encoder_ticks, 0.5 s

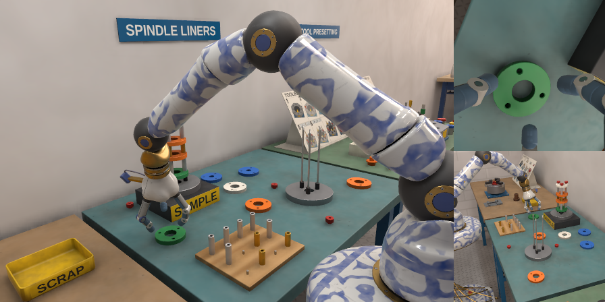R joints -21 44 -1 85 -21 44 123, 617 142 878, 23 -19 -96, 0 -98 19, 67, tips 0 -43 146, 35 20 146, -35 21 146. Torso joints 519. Base. Camera -69 540 1289, 71 -64 -29, -68 -73 -4
1806,2550,2038,3016,1811,2546,3451,67,0,-43,146,35,20,146,-35,21,146,519,0,0,2048

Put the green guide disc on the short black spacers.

1934,2620,2167,2891,1925,2688,3235,74,0,-45,146,39,22,147,-39,22,146,519,0,0,2048
